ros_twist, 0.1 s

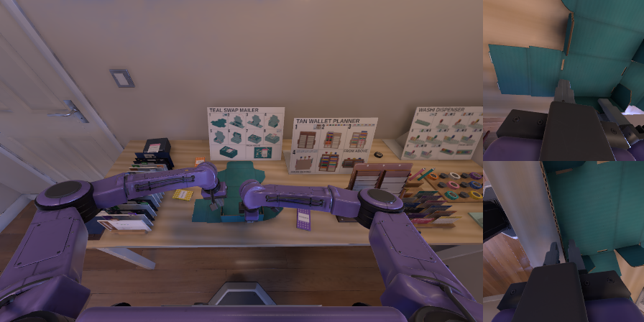R 412 -35 45, 5 1 -100, 100 1 5, 22. L 473 90 59, 1 -18 -98, 2 -98 18, 0. Base. Head 0 48. Camera 127 0 714, 67 0 -74, 0 -100 0

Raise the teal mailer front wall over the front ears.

right_twist: {linear: {x: -0.002, y: 0.001, z: 0.053}, angular: {x: 0.00, y: 0.00, z: 0.00}}
right_gripper: {position: 0.022}
left_twist: {linear: {x: 0.000, y: 0.000, z: 0.000}, angular: {x: 0.00, y: 0.00, z: 0.00}}
left_gripper: {position: 0.000}
cmd_vel: {linear: {x: 0.000, y: 0.000}, angular: {z: 0.00}}
head: {pan: 0.00, tilt: 0.00}
